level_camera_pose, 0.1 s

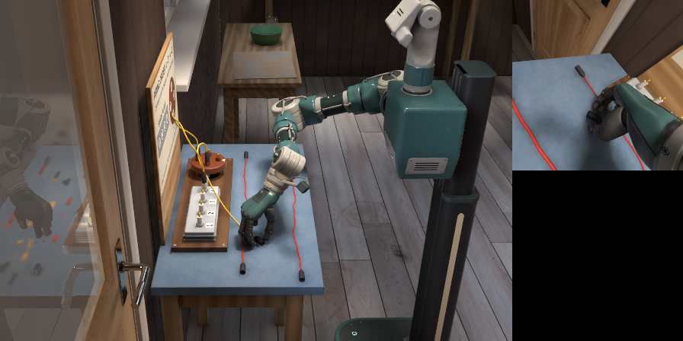R 5 985 1366, 2 100 -9, -87 -3 -49, 28, tips 15 25 124, 24 68 125, 7 68 125, -10 40 66, -21 39 60. Base. Camera 1001, 0 49 87, 100 0 0
R501746592502600491413497451028t500500500i500500500m500500500r500500500l500500500 B500500500

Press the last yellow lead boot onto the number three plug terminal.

R501747592502600491413497451028
